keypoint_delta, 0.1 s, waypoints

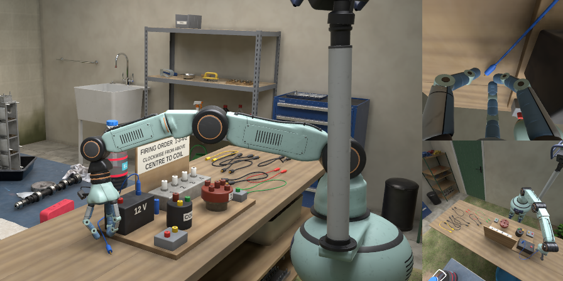R -285 595 1251, 16 97 -19, 87 -5 50, 19, tips 0 -34 147, 8 5 147, -8 5 146. Base. Camera 1491, 1 24 97, 100 -3 0

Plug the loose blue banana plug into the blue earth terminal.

R505508498496500497503500501i500500499m500500500 B500500500
